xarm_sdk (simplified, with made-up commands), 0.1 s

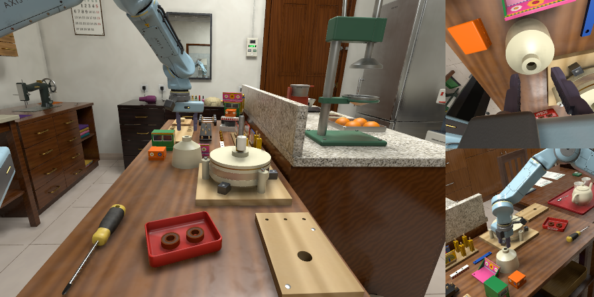R 639 159 133, -1 0 -100, 86 -51 0, 43. Base. Camera 323 -576 312, 53 79 -31, 84 -55 2
arm.set_servo_cartesian([639.4, 158.6, 132.8, -179.8, 0.3, 59.2])
arm.set_gripper_position(509)
base.move(0.0, 0.0, 0.0)

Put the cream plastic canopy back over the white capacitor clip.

arm.set_servo_cartesian([640.4, 158.9, 122.8, -179.8, 0.3, 59.2])
base.move(-0.1, -0.1, 0.0)
